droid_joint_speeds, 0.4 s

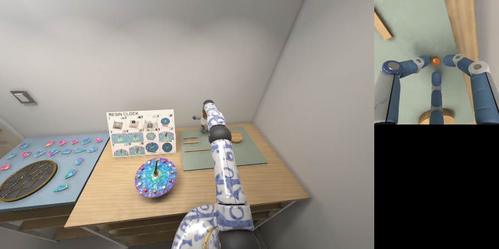R joints 5 66 -2 37 2 67 44, 741 -70 40, 15 -2 -99, 63 -77 11, 26, tips 0 -21 146, 18 11 147, -18 10 146. Torso joints 529. Base. Camera 25 142 704, 77 -8 -64, -10 -99 0

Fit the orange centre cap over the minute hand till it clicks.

[0.00, 0.03, 0.00, 0.03, 0.00, -0.06, 0.00, 0.82, 0.000, 0.000, 0.000, 0.000, 0.000, 0.000, 0.000, 0.000, 0.000, 0.000, 0.000, 0.000, 0.000]
